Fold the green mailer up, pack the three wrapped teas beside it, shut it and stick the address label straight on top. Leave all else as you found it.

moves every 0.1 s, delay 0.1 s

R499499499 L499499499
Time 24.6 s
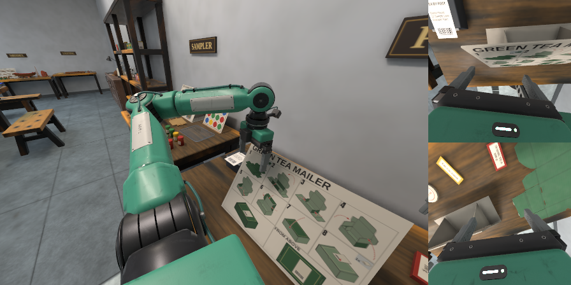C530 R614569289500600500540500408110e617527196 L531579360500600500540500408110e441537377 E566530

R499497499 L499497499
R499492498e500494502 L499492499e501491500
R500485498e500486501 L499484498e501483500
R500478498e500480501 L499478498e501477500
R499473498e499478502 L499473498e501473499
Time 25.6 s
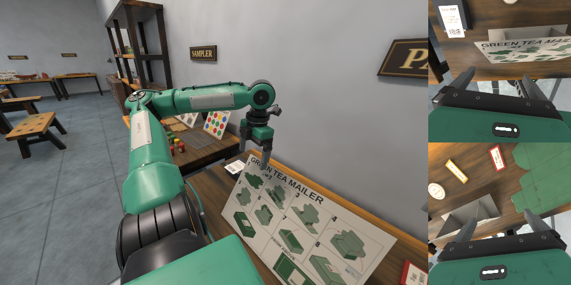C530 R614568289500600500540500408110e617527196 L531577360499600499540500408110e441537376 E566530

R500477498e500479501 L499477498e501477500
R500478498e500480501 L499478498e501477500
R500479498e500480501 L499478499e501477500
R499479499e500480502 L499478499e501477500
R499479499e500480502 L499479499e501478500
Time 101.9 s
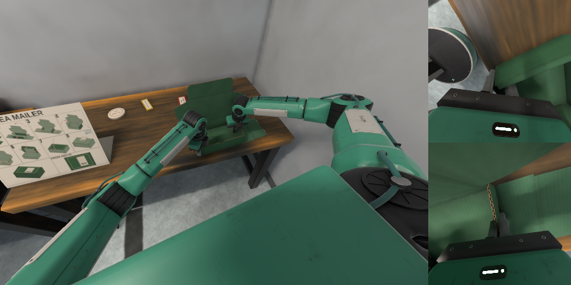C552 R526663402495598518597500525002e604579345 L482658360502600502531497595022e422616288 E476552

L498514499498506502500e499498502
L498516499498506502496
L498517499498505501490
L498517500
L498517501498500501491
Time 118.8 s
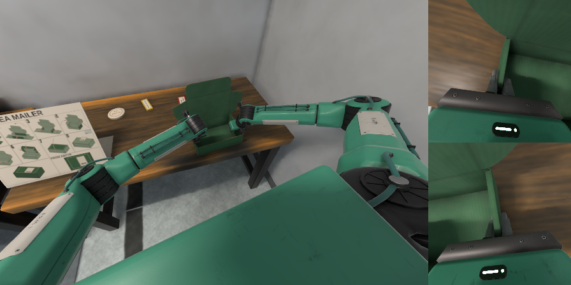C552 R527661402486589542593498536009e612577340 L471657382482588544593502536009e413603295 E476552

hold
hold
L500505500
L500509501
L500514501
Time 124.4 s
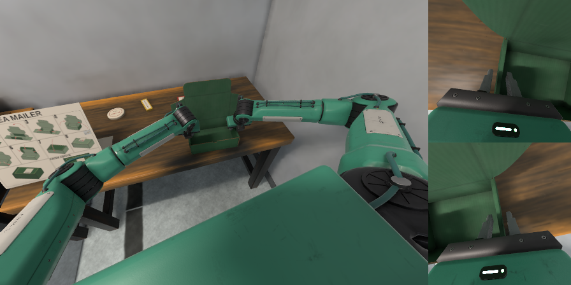C552 R525645392493591541598498520030e614574338 L466646380491591541598501520030e403597293 E476552

R508489458e516490489 L461489501496494498530
R509502449 L448499506496493498500
R508506448 L447499506497492498500
R506512450 L447498506497492499500e481493492
R503518451 L449499506497493499500e483492494
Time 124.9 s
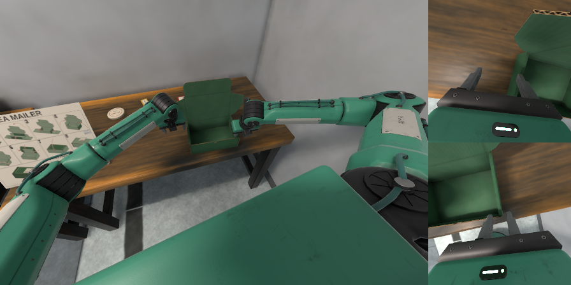C552 R529639372493593537598499520030e622569332 L448639380491594533596499529081e393593290 E476552

R500524454 L448499507497493499500e485492495
R498528456 L448499506497492499500
R497530458 L449498506497492498500
R498531458 L449499506497493498500
R498531459 L448499506497493499500
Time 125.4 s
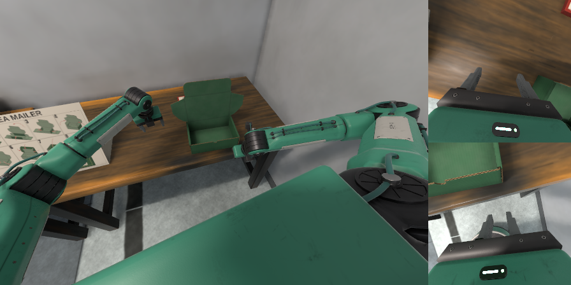C552 R529652349493593537598500521030e623576330 L421639384489596525591499542081e385590287 E476552

R497531458e488523502 L448499506497492499500
R496531459 L449498506497492499500
R497530460 L450499506498493499500
R498526465 L457499505498494499500
R498520472 L467499503498495499500
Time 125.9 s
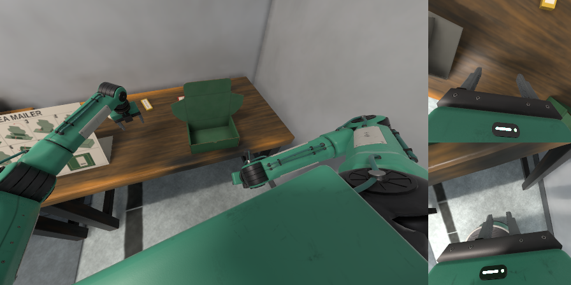C552 R528668328493593537598500520030e618589329 L395639388489598518584499554081e382586286 E476552

R499511484 L482498501
hold
L499499499
hold
B501500499
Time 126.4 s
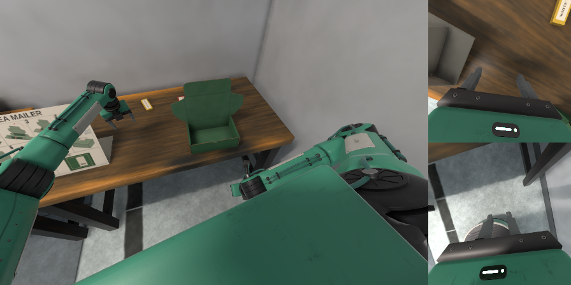C552 R527674321492593537598500520030e616595328 L386639390489598516582500558081e382584288 E476552

B506500493
B516501482
B528501468
B539500456
B547500446
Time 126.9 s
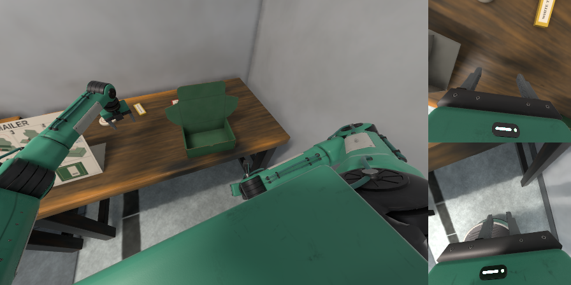C552 R527674322492593537598500520030e615595329 L385639390489598516582500557081e382584285 E476552

B552500440
B554500438
B554499439
B550499442
B544500449
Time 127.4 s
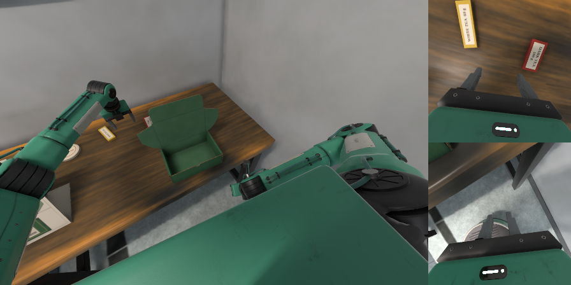C552 R527674321493593537598500520030e615595328 L386639390489598516582500557081e383584282 E476552

B534500460
B523500473
B512500487
hold
hold
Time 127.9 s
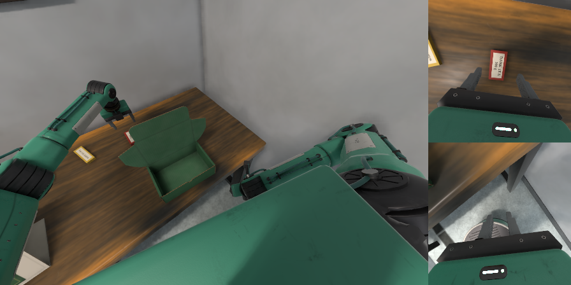C552 R527674320492593537598500521030e616594327 L386639389489598516582500557081e382584286 E476552

hold
hold
hold
hold
hold
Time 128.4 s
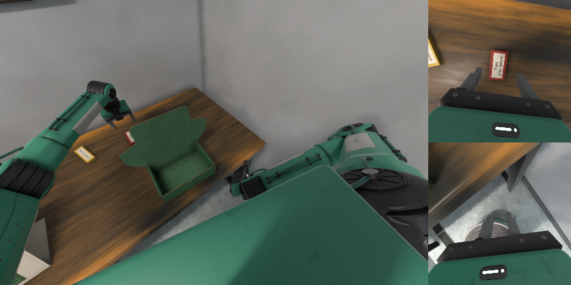C552 R527674321492593537598500520030e616595328 L386639389489598516582500558081e382584287 E476552

L500515497500498500500
L500532497499497499500
L500542497499497499500
L500538498499497499500
L500530498
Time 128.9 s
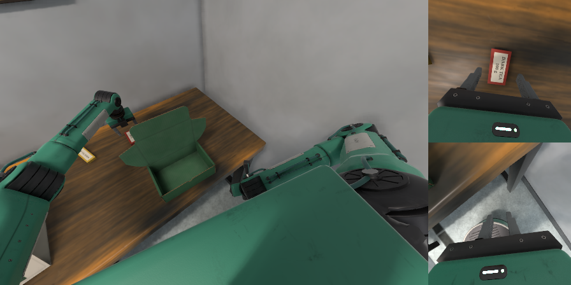C552 R527674321492593537598500520030e616595328 L386652389489598514580500560081e385588288 E476552

L500521498500499500500
L499517498
L500516499
L500510499
hold
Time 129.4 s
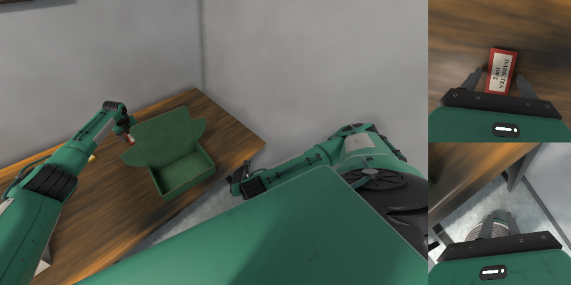C552 R527674321492593537598500520030e616595328 L386663389489599514579500562081e390593289 E476552

hold
L500499498500500500467
L500499498
hold
hold
hold
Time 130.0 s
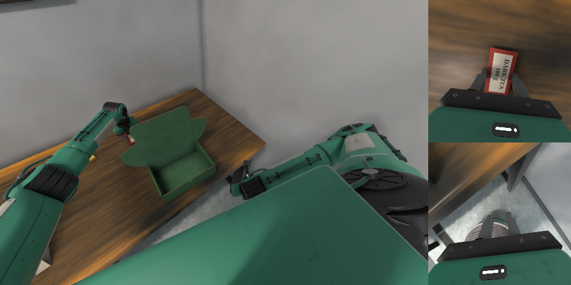C552 R527674321492593537598500520030e616595328 L386663389489599513579500562056e391593289 E476552

hold
hold
L500498499500500500490
hold
hold
L500499498
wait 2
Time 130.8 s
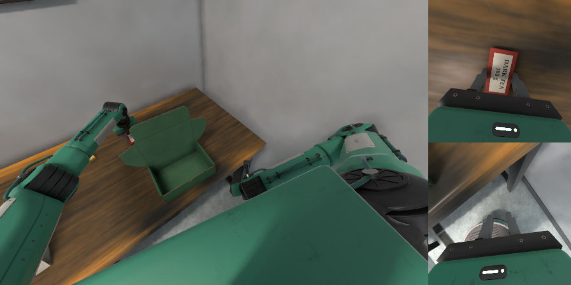C552 R527674321492593537598500520030e616595328 L386663389489599513579500562055e391593289 E476552

hold
L500488498
L500476498
L499470499e491487500
L499471495
L495471479
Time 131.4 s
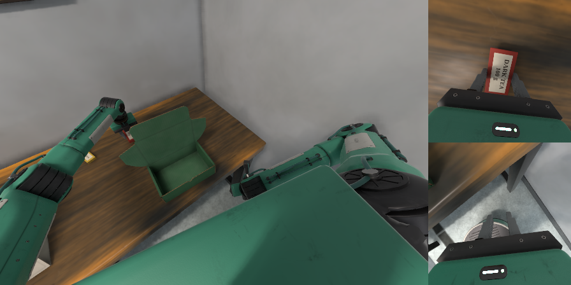C552 R527674321492593537598500520030e616595328 L386656389489598514579500562055e388591288 E476552

L490473460
L486474449500501500500
L486474447
L488474448e463495458
L488474448e467494458
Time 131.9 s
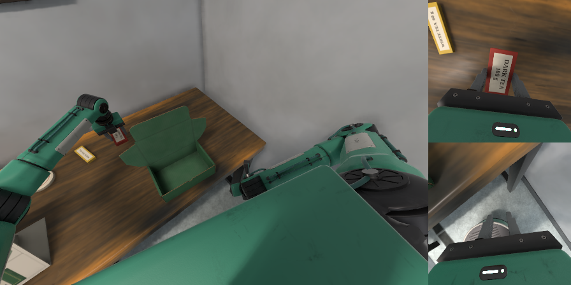C552 R527674321492593537598500521030e616595328 L381642371489598514579500561055e369591271 E476552

L488473449500501500500e471494459
L488475449e473493458
L489475448499501500500
L493475447
L502479447499501499500
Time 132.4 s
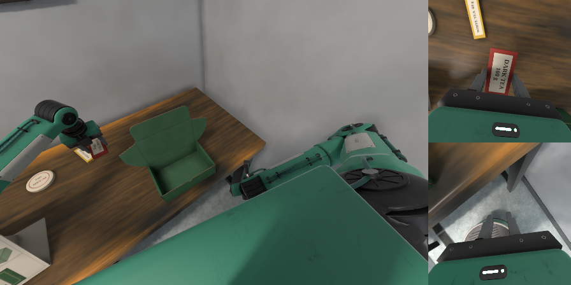C552 R527674321492593537598500521030e616595328 L375629345489598515580500560055e353587249 E476552

L513485447
L526492451500501500500
L535498456
L542502460499501500500e498502487
L545504464e500504494
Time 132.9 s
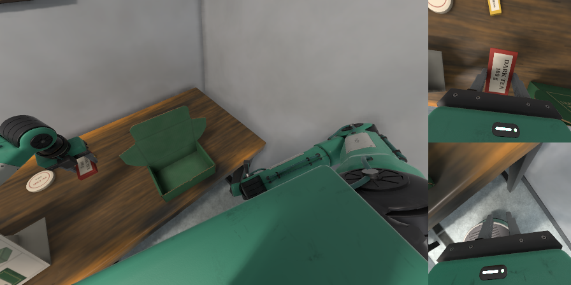C552 R527674321492593537598500520030e616595329 L384623320489598515581500559055e346585231 E476552

L547506466
L549507469500501499500
L552507478
L555508488499501500500e515519533
L555509503499501500500e518509548
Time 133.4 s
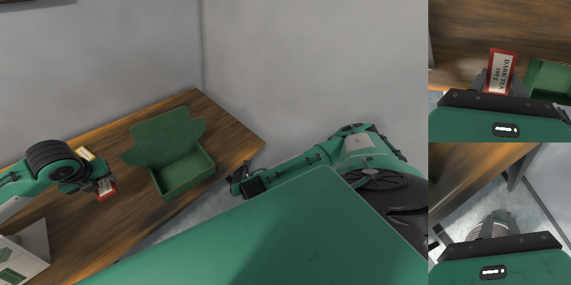C552 R527674321492593537598500520030e616595329 L408626304490598515582499558055e348590232 E476552

L554509515e519497557
L552509523500501500500e524497559
L551509526e528495558
L549508527500501499500e531498552
L547508527501501499500e535504546
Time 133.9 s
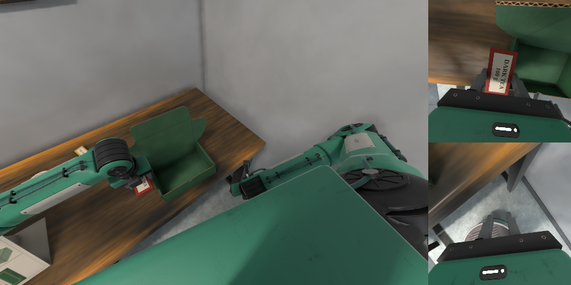C552 R527674321492593537598500520030e616595328 L435631311489598514583501556055e360591259 E476552

L541507523e533509535
L532505518e527507526
L517502509
hold
hold
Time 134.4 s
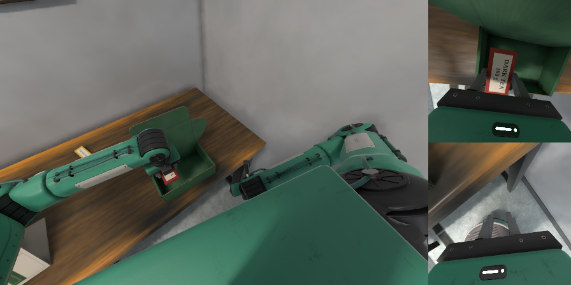C552 R527674321492593537598500520030e615595328 L453635322490598515583500556055e374594276 E476552

hold
L495513505499501500500
L491527511
L491537511
L494537507
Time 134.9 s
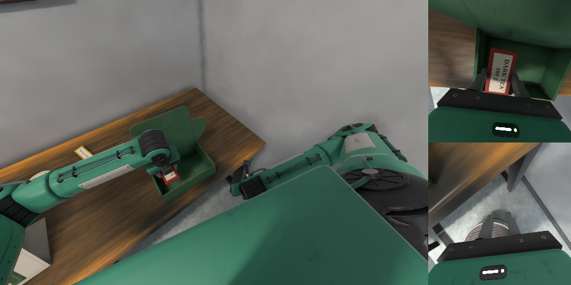C552 R527674321492593537598500520030e615595328 L452640324490599514584501555055e374595275 E476552

L496538504
L497537502e502512492
L498531501
L499521500501500499511
L500511499
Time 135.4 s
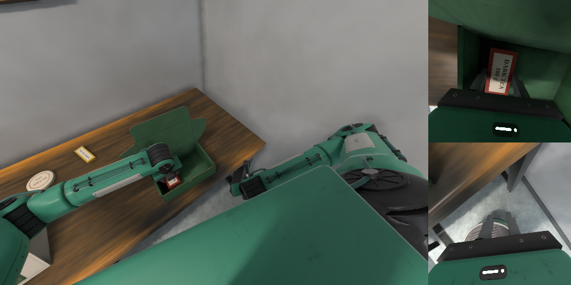C552 R527674321492593537598500520030e616595328 L450660327490599514584501555055e376603271 E476552

L500503498500500500500
hold
hold
hold
L500476497
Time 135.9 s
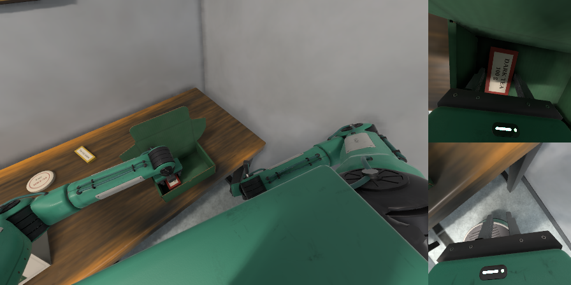C552 R527674321492593537598500520030e616595328 L450663327490599514584500555066e376604270 E476552

L502454495
L503442495e495477513
L500445493e493476511
L483457486500499500500e482479495
L465472478500497500500e470484476
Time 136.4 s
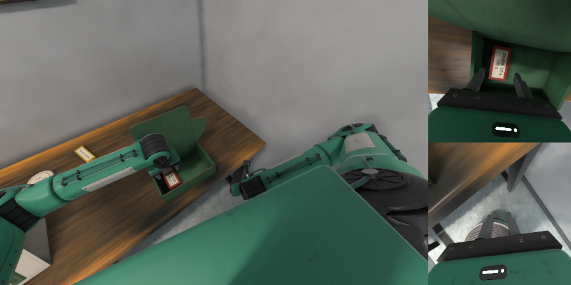C552 R527674321492593537598500520030e616595328 L450642325491599514584500555066e373596274 E476552

L454480473500496500500
L452480472500495500500
L454480473499495500500
L455481475499496500500
L452483478500496501500
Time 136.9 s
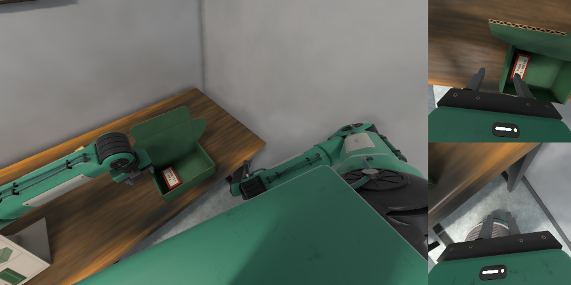C552 R527674321492593537598500520030e616595328 L430630313490599514580499561066e357588257 E476552

L450486483500495501500e474479454
L448491494500495500500e480480459
L448497506500495500500
L451505518499495500500
L455511526499496500500
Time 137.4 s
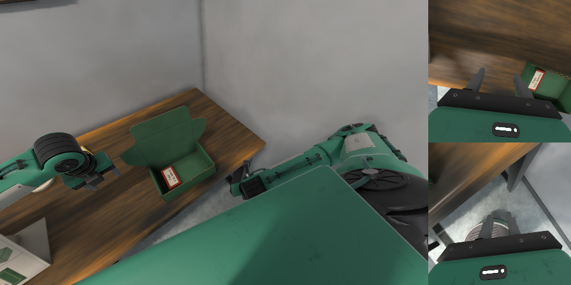C552 R527674321492593537598500520030e616595329 L403624309489599513574500567066e345579235 E476552

L457514531500496500500
L458514532501496501500
L459514532501495501500
L459514533501496500500e504502513
L459514533501496500500e505501517
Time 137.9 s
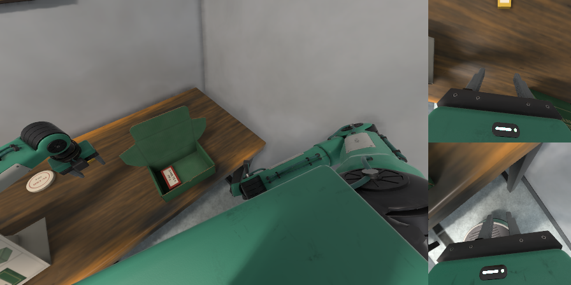C552 R527674321492593537598500520030e616595328 L381632324488599511569500573066e345579234 E476552

L460513533501496501500e506502519
L460514533500496501500e508504522
L459514534500496500500e510504525
L459514534501496500500e511503528
L460514533501496501500
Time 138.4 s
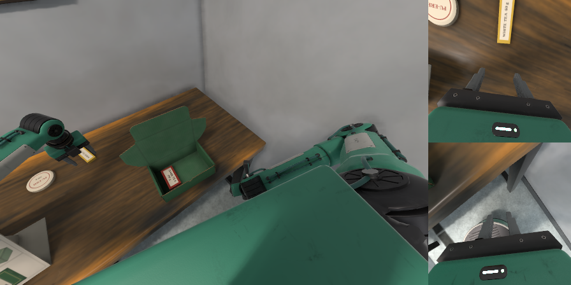C552 R527674321492593537598500520030e616595328 L359640341488599510563500577066e349581244 E476552

L460514533501496501500
L461513533501496501500
L467512528501496501500
L475509522
L486504512501499501500
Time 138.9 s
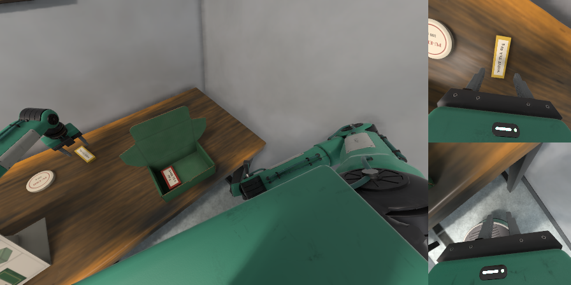C552 R527674321492593537598500520030e616595328 L338647357487599509558500582066e357582260 E476552

hold
hold
hold
hold
hold
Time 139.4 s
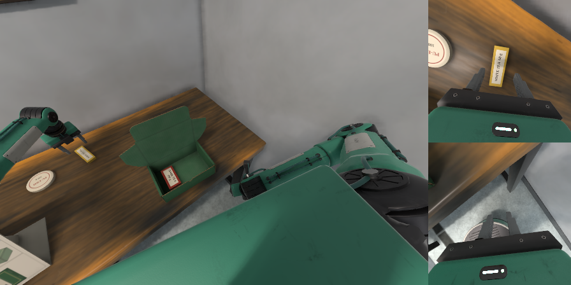C552 R527674321492593537598500520030e616595328 L334648360486599510557500582066e359582264 E476552

L502499501
R501500500 L502499501
L502499501
hold
hold
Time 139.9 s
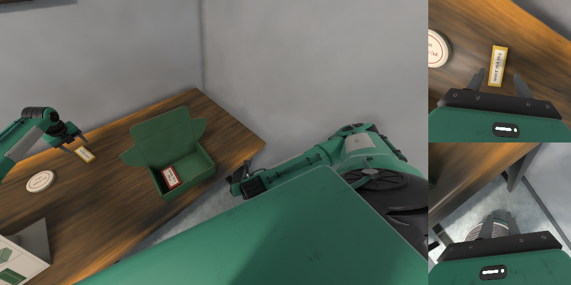C552 R527674321492593537598500520030e616594328 L335648361486599510557500582066e360582264 E476552

hold
L499517496500499500500
L498533493
L499534494500499500500
L499519498
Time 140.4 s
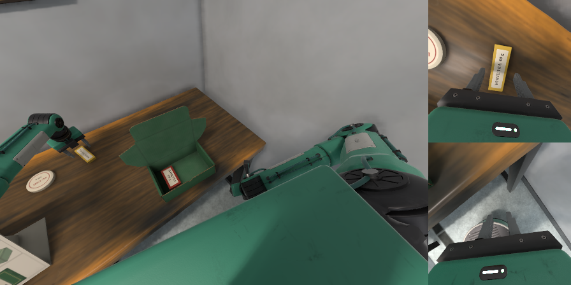C552 R527674321492593537598500520030e616594328 L334657360486599509556500583066e361585264 E476552

L501512499
L501510499
L501507499
hold
hold
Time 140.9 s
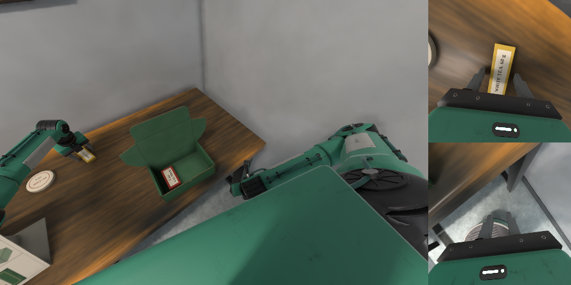C552 R527674321492593537598500520030e616594328 L334663360486599510556500583066e363589265 E476552

L500499498500500500466
hold
hold
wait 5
L500498498
hold
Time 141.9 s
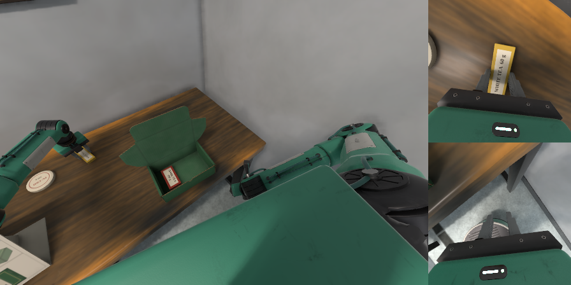C552 R527674321492593537598500520030e616594328 L334663359486599510556500583041e363589265 E476552

hold
hold
L500488499e498492502
L500477499
L500470499
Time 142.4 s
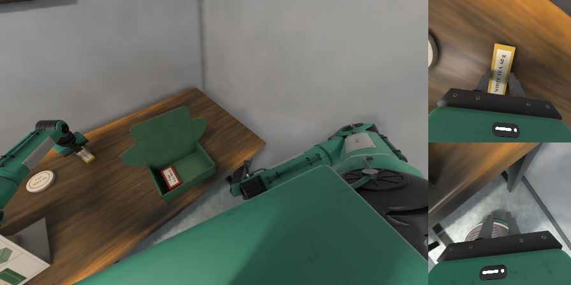C552 R527674321492593537598500520030e616594328 L334662359486599509556500583041e362588265 E476552

L504470499
L513463498500502500500
L524456497500503500500
L531453494500504500500
L535455491499504500500e490483491
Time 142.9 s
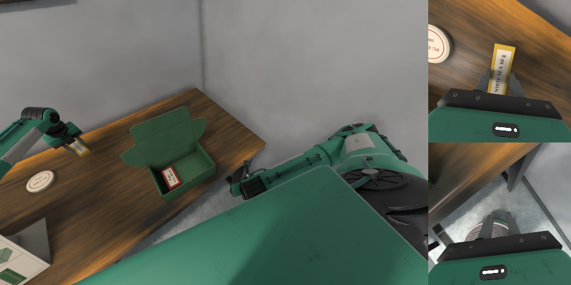C552 R527674321492593537598500520030e616595328 L339645359486598510558500582041e357581260 E476552

L538461484499504500500
L541470477499504500500
L541482469500504499500
L541491464500504499500
L541497460500504499500
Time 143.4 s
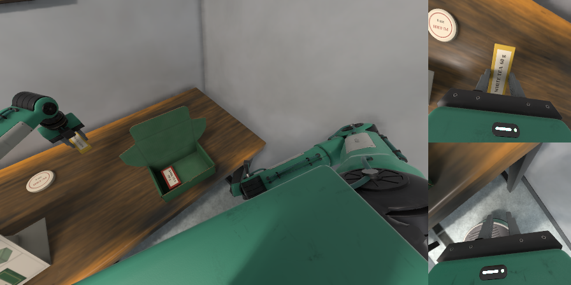C552 R527674321492593537598500520030e616594328 L358627350486598511563500577041e351576252 E476552

L541500459499504500500e492502477
L540502459499504500500e493501479
L541502459499504500500e494502481
L541502459499504499500e496504483
L541502459499504499500e497504485
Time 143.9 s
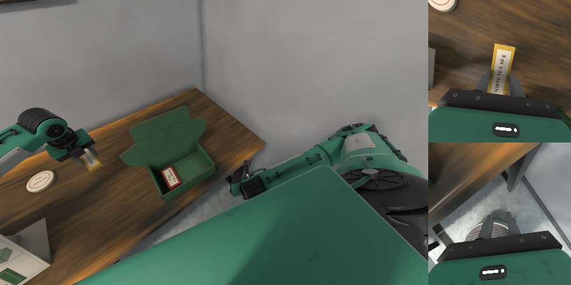C552 R527674321492593537598500520030e616594328 L379627330487598512569500573041e346577239 E476552

L540502459500503499500e498504487
L541502459500503500500e499506490
L542502460499504500500e500506495
L543503463499504500500e503508502
L547504472499504500500e506512514
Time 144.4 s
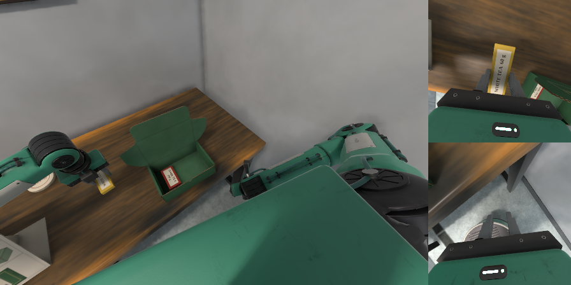C552 R527674322492593537598500520030e616594328 L400628309488598513573500568041e345579233 E476552

L552504483500505500500e512515529
L554505499499505500500
L553506513500504499500
L551507522500504499500
L549506526500504500500
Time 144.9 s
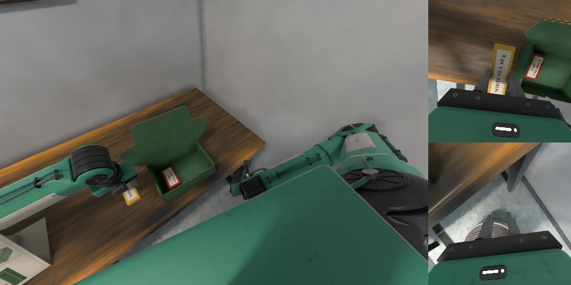C552 R527674322493593537598500520030e616594328 L426630304489598513578501562041e353587249 E476552

R500499499 L548505528500504500500e535508551
L546505528500504499500e533493549
L539505524501503499500e529490540
L530503518501502500500
L517502509
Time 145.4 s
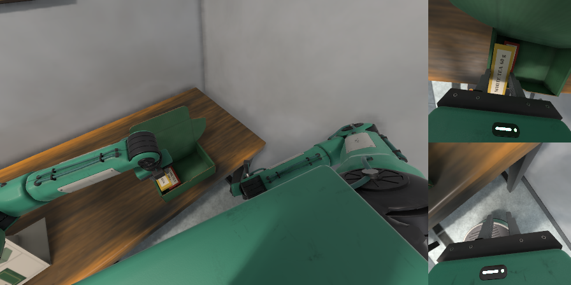C552 R527674321492593537598500520030e616594328 L449634318490599513582501557041e370589274 E476552

L506499503
L500499499
hold
hold
hold
